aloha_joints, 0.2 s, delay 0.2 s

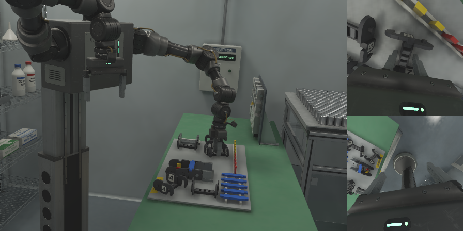R joints 131 41 -110 135 -74 26 -158, 391 -260 408, 0 0 -100, -33 -94 0, 110. L joints 73 59 -113 90 -52 -9 -13, 431 479 31, -1 0 -100, 74 -68 -1, 40. Torso joints 933. Base. Camera 1267 -1162 687, -54 80 -26, 82 57 6
[1.274, 1.032, -1.981, 1.570, -0.910, -0.149, -0.223, 0.36, 2.283, 0.719, -1.919, 2.359, -1.290, 0.462, -2.760, 1.00, 0.933, 0.000, 0.000, 0.000]

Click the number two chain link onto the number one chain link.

[1.259, 1.025, -1.981, 1.555, -0.893, -0.150, -0.230, 0.36, 2.283, 0.719, -1.920, 2.358, -1.290, 0.462, -2.760, 1.00, 0.933, 0.000, 0.000, 0.000]
